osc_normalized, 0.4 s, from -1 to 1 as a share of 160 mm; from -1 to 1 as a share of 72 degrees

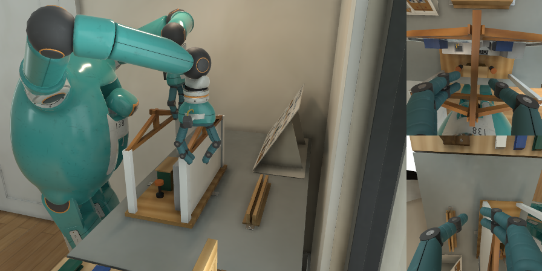R 441 -323 226, 1 0 -100, -99 12 -1, 22, tips 0 -20 145, 12 19 146, -12 19 147. L 356 -69 269, 3 4 -100, -23 -97 -5, 50, tips 0 34 145, 12 -33 146, -12 -32 146. Base. Camera 534 -1113 584, -9 93 -35, 100 9 -1

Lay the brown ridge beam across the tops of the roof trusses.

[0.000, 0.000, 0.000, 0.000, 0.000, 0.000, 0.65, 0.000, 0.000, 0.000, 0.000, 0.000, 0.000, 0.000, 0.000, 0.000, 0.000, 0.000, 0.085, 0.000, 0.000, 0.000, 0.18, 0.000, 0.000, 0.000, 0.000, 0.000, 0.000, 0.000, 0.000, 0.000, 0.000, 0.000, 0.000]
